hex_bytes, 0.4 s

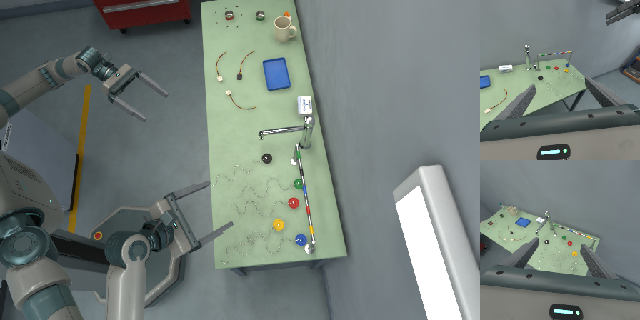R -145 821 225, 57 65 51, 48 24 -84, 109. L -397 952 625, 77 43 -47, -37 -31 -88, 128. Camera 1299, -9 92 39, 99 10 0

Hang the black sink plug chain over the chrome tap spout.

76E738C8B7AC7217033C07FD7FD7FA800800800000
